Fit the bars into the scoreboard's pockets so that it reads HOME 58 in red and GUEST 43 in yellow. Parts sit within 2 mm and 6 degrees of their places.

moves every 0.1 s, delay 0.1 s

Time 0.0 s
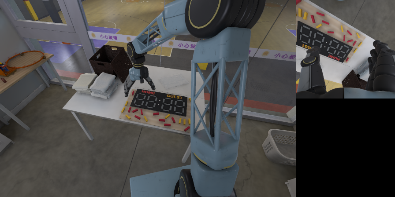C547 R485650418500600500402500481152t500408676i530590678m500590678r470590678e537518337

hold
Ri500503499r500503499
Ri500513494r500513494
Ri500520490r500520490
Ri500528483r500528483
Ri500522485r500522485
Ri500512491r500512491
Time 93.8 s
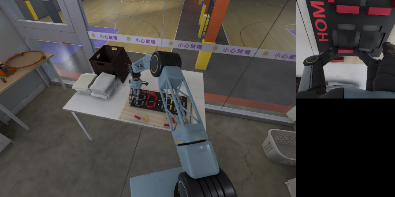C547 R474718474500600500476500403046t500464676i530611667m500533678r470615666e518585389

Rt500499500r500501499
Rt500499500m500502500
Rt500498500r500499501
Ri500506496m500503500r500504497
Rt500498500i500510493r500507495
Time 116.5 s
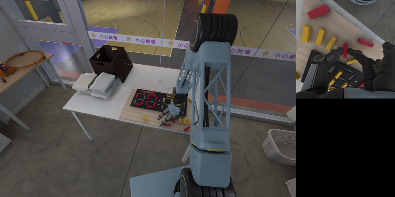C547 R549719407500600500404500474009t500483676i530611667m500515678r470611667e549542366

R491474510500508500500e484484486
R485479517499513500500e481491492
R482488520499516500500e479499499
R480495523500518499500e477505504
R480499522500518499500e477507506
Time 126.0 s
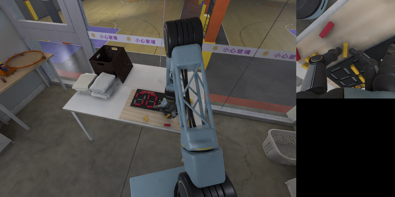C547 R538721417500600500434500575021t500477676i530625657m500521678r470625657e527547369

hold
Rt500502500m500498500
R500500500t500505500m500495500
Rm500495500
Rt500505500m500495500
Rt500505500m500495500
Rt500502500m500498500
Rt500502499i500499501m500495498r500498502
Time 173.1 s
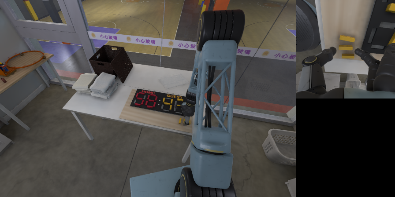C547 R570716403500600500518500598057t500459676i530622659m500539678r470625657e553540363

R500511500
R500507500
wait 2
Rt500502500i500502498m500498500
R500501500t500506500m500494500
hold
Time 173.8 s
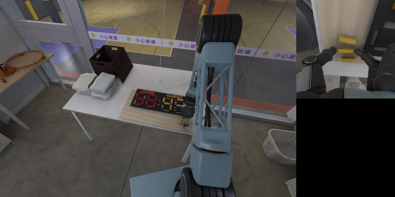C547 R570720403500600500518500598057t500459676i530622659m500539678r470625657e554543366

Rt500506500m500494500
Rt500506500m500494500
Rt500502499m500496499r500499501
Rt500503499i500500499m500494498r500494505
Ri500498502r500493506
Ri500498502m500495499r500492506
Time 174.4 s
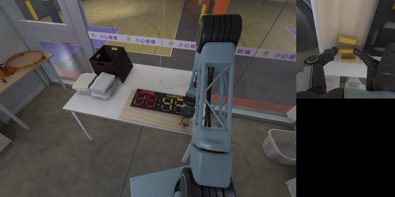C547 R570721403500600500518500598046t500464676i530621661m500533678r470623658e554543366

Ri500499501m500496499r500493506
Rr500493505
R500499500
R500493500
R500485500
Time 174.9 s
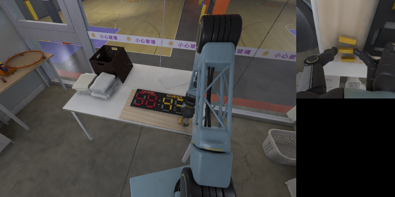C547 R570721403500600500518500598046t500464676i530618663m500533678r470612667e554543366

R499479501500504500500
R498478504500509500500
R498484507500513500500
R498491508500516500500
R497497508500517500500
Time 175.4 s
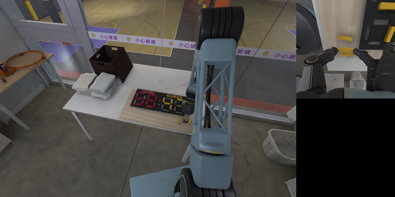C547 R569711405500600500530500595046t500464676i530617663m500533678r470611667e550537361

R497500508500517500500
R498501509500517500500
R497500509500517500500
R497499508500517500500
R497500508500518500500
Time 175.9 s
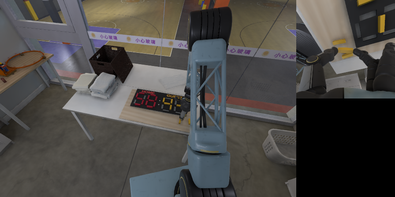C547 R568711410500600500559500581046t500464676i530617663m500533678r470611667e543539363

R497500509500518500500
R497500509500517500500
R497500508501517500500
R498500508501517500500
R497499508500517499500
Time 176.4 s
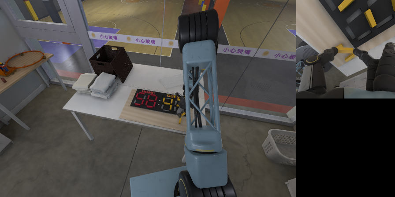C547 R566711414500600500583500557046t500464676i530617663m500533678r470611667e536541365

R497500509500517499500
R497500508500517500500
R498500508500518500500
R497500509500518500500e483507504
R496500509500517500500e483508504
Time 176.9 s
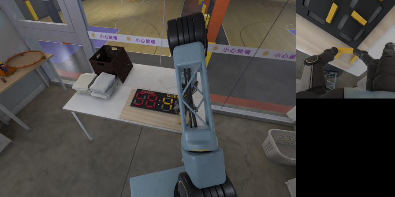C547 R565711419500600500597500526046t500464676i530617663m500533678r470611667e529545367

R498500508501517500500
R497500508501517500500
R497501508500517500500
R497503508500516500500
R499504507500514500500
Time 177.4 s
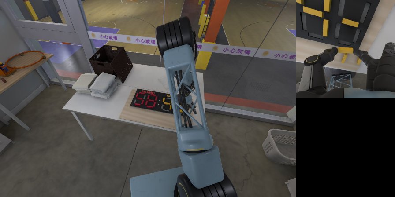C547 R563711424500600500600500493046t500464676i530617663m500533678r470611667e521549369

R499504505500511500500
R499505503500507500500
R499505501
hold
R500501500
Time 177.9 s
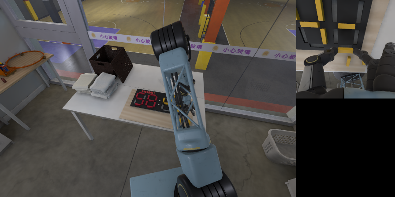C547 R562713426500600500597500476046t500464676i530617663m500533678r470611667e518553371

hold
hold
hold
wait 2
R500504500
R500508500
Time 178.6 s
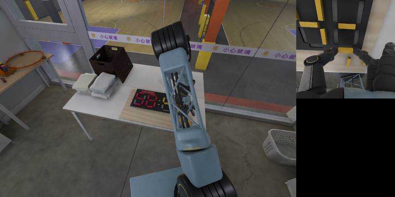C547 R562714426500600500597500476046t500464676i530617663m500533678r470611667e518553371

R500509501
R500508501
R500506500
R500504500
hold
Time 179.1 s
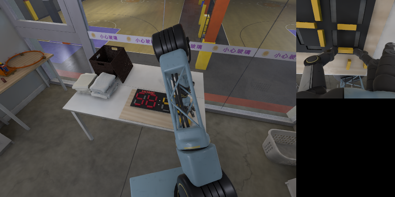C547 R562718426500600500597500476046t500464676i530617663m500533678r470611667e519555373

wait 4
Rt500502500m500498500
Rt500499500m500499500
Rm500501500
Rt500499500
Rt500499500m500501500
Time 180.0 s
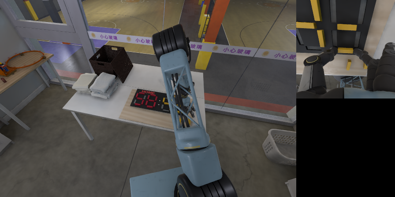C547 R562718426500600500597500476048t500463676i530617663m500534678r470611667e519556374

Rt500498500m500502500
Rt500497500i500503497m500503500r500506496
Ri500505496r500510493
Rr500510492
Rr500507494
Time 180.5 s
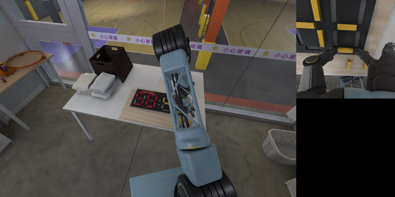C547 R562718426500600500597500476052t500461676i530617663m500537678r470616664e519556374

R500498499t500498500i500505496m500502500r500505496
R500493499i500504496
R500487491500502500500
R499484475500504500500
R499486462500505500500t500505500m500496500
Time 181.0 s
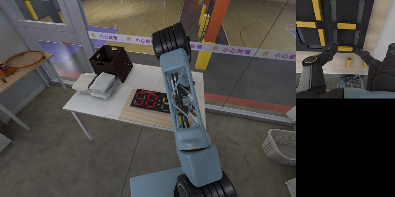C547 R562715425500600500597500475056t500459676i530623658m500539678r470625657e519553372

R500493457500506500500t500508500m500492500
R500500464500505500500t500511500m500489500
R500504479499503500500t500512500m500488500
R500505492t500512500m500488500
R500504498t500504499i500499501m500495499r500499501
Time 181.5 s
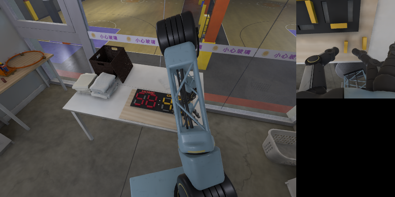C547 R562712407500600501594500467036t500469676i530624657m500528678r470625657e522543365

Rt500501500i500501500m500499500r500500499
Rt500503500m500498500
Rt500503499i500499501m500496499r500499500
Rt500504499i500496504m500495499r500499500
R500500500t500501500i500501499m500499500r500505496
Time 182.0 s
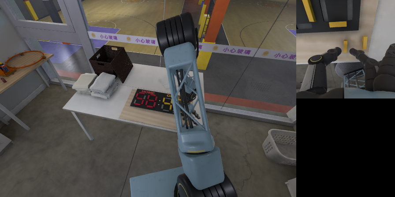C547 R562713406500600500594500467023t500476676i530624658m500521678r470620661e522544365

Rt500502499i500500499m500497499r500505496
Rt500500501i500503497m500501501r500507494
R500503500i500502498
R500508500
R500512500
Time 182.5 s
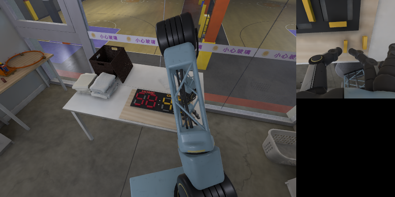C547 R562714406500600500594500467019t500477676i530624657m500520678r470624658e522544366

R500513499
R500512499
R500509500
R500505500
R500502500
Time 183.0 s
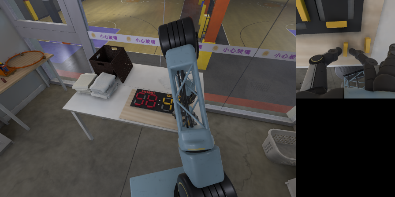C547 R562720406500600500594500467020t500477676i530624657m500520678r470625657e524548369

hold
Rt500503500m500498500
Rt500506500m500494500
hold
Rt500506500m500494500
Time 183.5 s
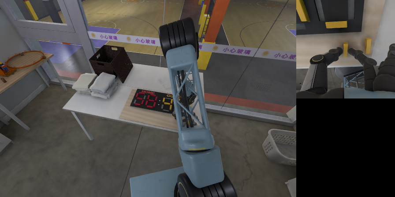C547 R562721406500600500594500467014t500480676i530624657m500517678r470625657e524549370

R500501500t500506500m500494500
Rt500503499i500499501m500496498r500499500
Rt500503498i500494505m500495497r500497503
Ri500493506r500495504
Ri500492506r500492506
Ri500492506
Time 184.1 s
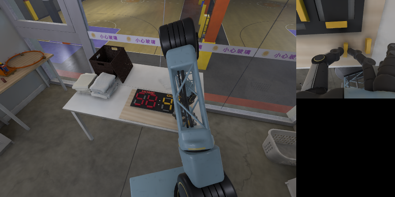C547 R562721406500600500594500467009t500483676i530620661m500515678r470622659e524549370

Ri500493505r500493505
R500498500r500495504
R500492500
R501485501
R504479509e489492491
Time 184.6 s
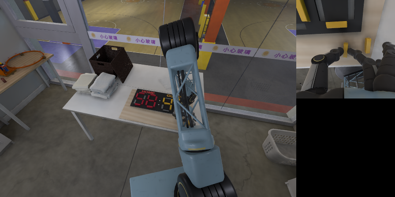C547 R562720406500600500594500467009t500483676i530612667m500515678r470612667e524548369

R507478518500498500500e489495494
R511484528500497500500
R515491535500496500500
R516498538500496500500
R515502536500496500500
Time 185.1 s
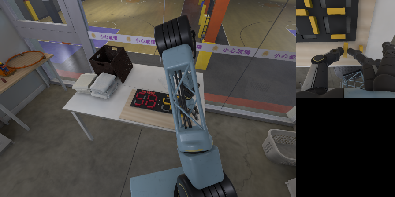C547 R567711417500600500595500470009t500483676i530611667m500515678r470611667e521548368

R513505531500497500500
R511506524501498500500
R506505514
R503504506
hold
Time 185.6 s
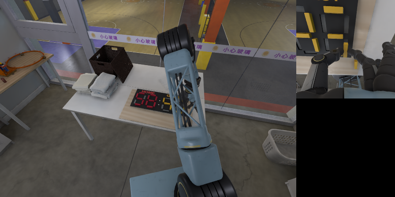C547 R573713432500600500597500475009t500483676i530611667m500515678r470611667e524556375

R500501500
hold
hold
hold
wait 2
R499505500500498500500
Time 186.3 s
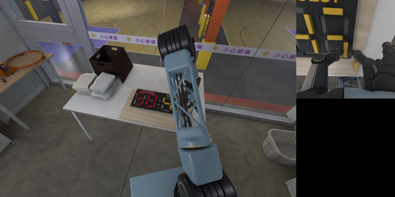C547 R573714432500600500597500475009t500483676i530611667m500515678r470611667e525557375

R499509500
R500510500500499500500
R500508500
R500506500
R500504500
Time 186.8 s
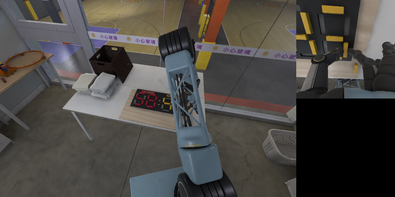C547 R573717433500600500597500477009t500483676i530611667m500515678r470611667e525559377

hold
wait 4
Rt500501499m500498499
Rt500500501m500499500
Rt500499500m500501500
hold
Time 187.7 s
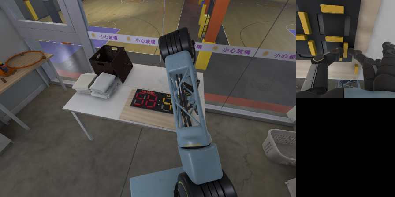C547 R573719433500600500597500477010t500482676i530611667m500515678r470611667e526559377

Rt500499500m500501500
Rt500498500m500501500
Rt500497500m500502500
Rt500497500
Rt500497500
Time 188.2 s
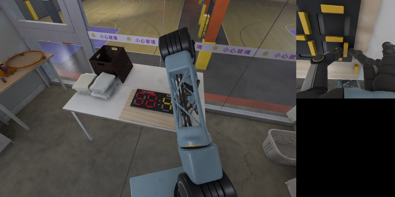C547 R573718433500600500597500477015t500480676i530611667m500518678r470611667e526559377

Rt500499500
R500497500t500498500m500502500
R500492500t500499500
R502486495500499500500i500505496r500505496
R504483486i500509493r500509493
R506485475500498500500i500510492r500510492
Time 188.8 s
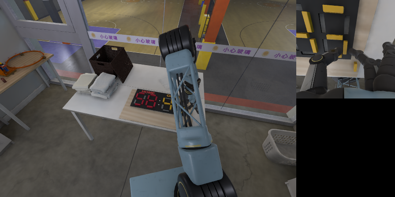C547 R573714431500600500598500478019t500478676i530613666m500520678r470613666e526557376

R508491467500497500500i500508494r500508493
R510496462499497500500i500505496r500505496
R511500460499497500500i500503498r500503497
R509503464499497500500i500502499e512489492
R508505471500498500500r500501499
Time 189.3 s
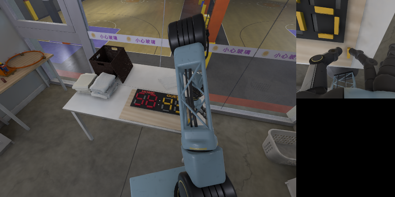C547 R578711412500600500599500483019t500478676i530624657m500520678r470623658e532546369

R505506480
R503505490
R501503497i500502498
R500502499i500502498
hold
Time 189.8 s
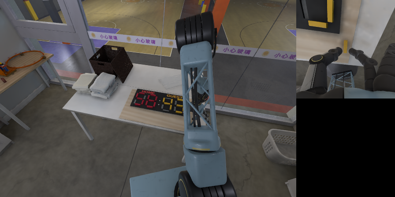C547 R580713405500600501599500484019t500478676i530623658m500520678r470625657e537544367

hold
hold
hold
R500505500500499500500i500503497
R500510500
R500513500499499500500
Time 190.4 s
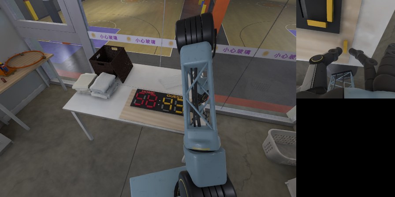C547 R580715405500600500599500485019t500478676i530623659m500520678r470625657e537544368

R500513500
R499511500
R500507500
hold
R500501500
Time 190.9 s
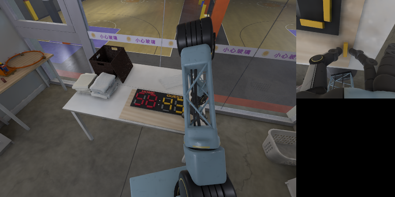C547 R580721405500600499599500486019t500478676i530622659m500520678r470625657e539549371

Rt500502500i500502498m500498500
Rt500506500m500494500
R500501499
Rt500506500m500494500
Rt500501499m500498499
R500500500t500503499i500502498m500495498r500497503
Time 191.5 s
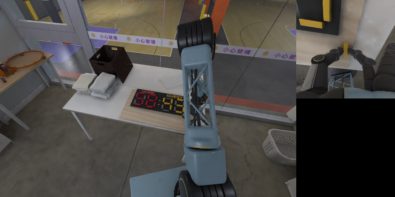C547 R580721405500600500599500486010t500482676i530621660m500515679r470625657e539549371

Ri500499501r500495504
Rt500504499i500498502m500494498r500494505
Ri500498502r500493506
hold
Ri500498502r500494505
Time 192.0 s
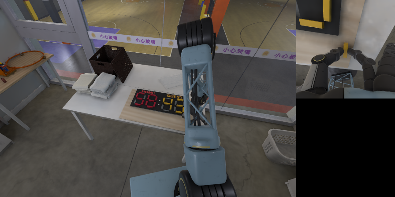C547 R580721405500600500599500486009t500482676i530619662m500515678r470618663e539549371

R500499500
R500492500
R500484502
R499477511
R498476523500501500500
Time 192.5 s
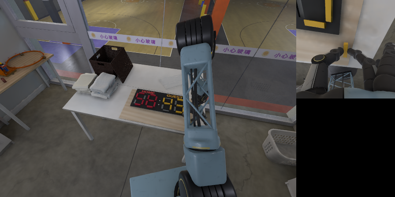C547 R580716406500600500599500486009t500482676i530617664m500515678r470613667e538547370

R497482536500503500500
R497491546500503500500
R497497550500503500500
R497499550500503500500
R497501549501503500500
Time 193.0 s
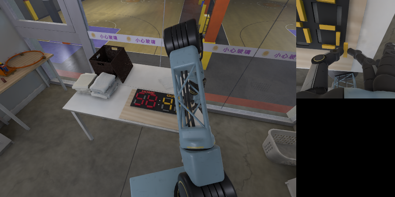C547 R579709428500600499598500481009t500482676i530617664m500515678r470613667e529551372

R497504547501503500500
R498506540501503500500e493526515
R498507531e495522513
R498507518501501500500e499513508
R500506508e501507504
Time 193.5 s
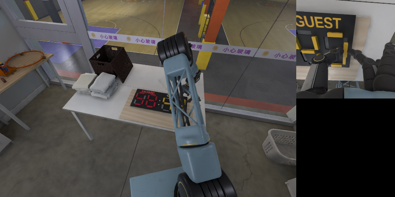C547 R577712449500600499597500476009t500482676i530617664m500515678r470613667e525565380

Re501502501
R500501500
hold
hold
hold
hold
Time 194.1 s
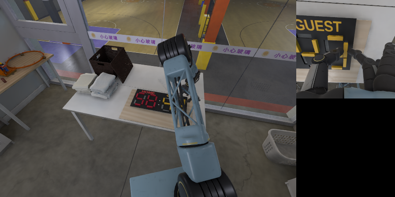C547 R577714450500600500597500476009t500482676i530617664m500515678r470613667e526567382

hold
R500505499500499499500
R500509499500498499500
R500510500
R500508500
R500506500
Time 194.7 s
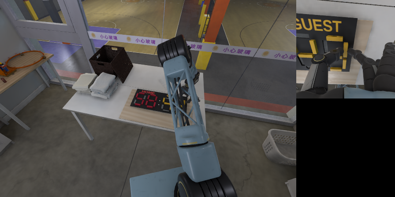C547 R577717450501600500597499478009t500482676i530617664m500515678r470613667e526569383

R500504500
hold
hold
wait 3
Rt500502499m500497499
Rt500501500m500499500
